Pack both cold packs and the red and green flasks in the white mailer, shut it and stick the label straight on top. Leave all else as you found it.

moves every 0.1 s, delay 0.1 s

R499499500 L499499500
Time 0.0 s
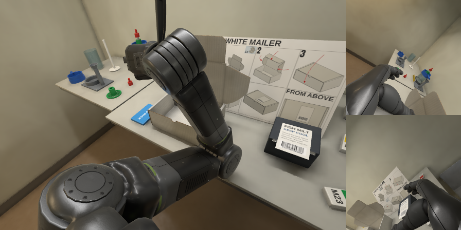C540 R584560264443507582582500557096t515488623i521606624m504606625r487607622l472604602e579617161 L482533358521529593598496480096t515512623i521394624m504394625r487393622l472396602e518594315 E553535

E490499
E465497
E432493
E402491
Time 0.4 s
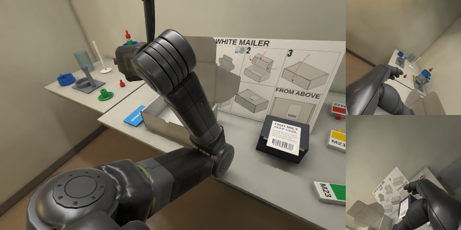C541 R579560274434507574575500567096t515488623i521606624m504606625r487607622l472604602e587617171 L466533355509529595600496492096t515512623i521394624m504394625r487393622l472396602e507594316 E546534

E387489
E390490
E413492
E447495
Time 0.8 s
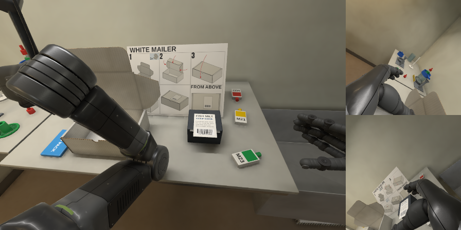C541 R550560304407507537537500593096t515488623i521606624m504606625r487607622l472604602e603617216 L413533326465529589593496537096t515512623i521394624m504394625r487393622l472396602e467594310 E519532

hold
hold
hold
hold
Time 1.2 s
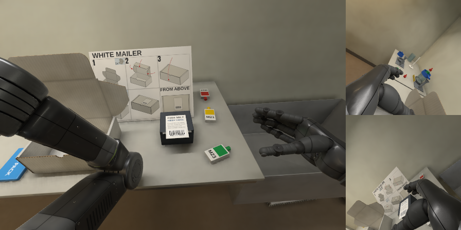C541 R544560308405507529529500596096t515488623i521606624m504606625r487607622l472604602e604617224 L405533318458529586589496545096t515512623i521394624m504394625r487393622l472396602e461594307 E514531

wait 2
B499501500
B490505500
B477510500
L496499494 B467515500
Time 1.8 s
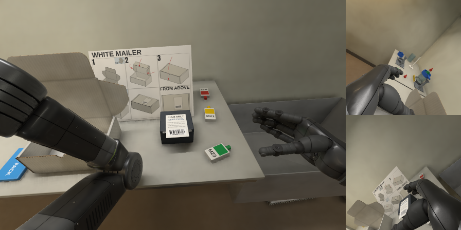C541 R543560308404507529529501596096t515488623i521606624m504606625r487607622l472604602e603617222 L405533317458530586589497545096t515512623i521394624m504394625r487393622l472396602e459593305 E514531

B466516500
B474512500
B489506500
B497506501
